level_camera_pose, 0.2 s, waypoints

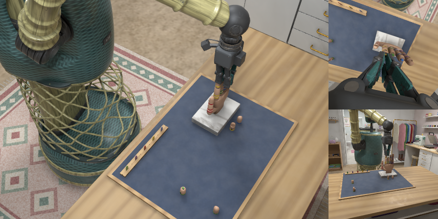R 196 940 857, 1 100 -2, 58 1 81, 5. Camera 1168, 0 79 62, 100 -1 0
R549735464501600498558501581005

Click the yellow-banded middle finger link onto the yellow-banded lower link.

R549740464501600498559501581000
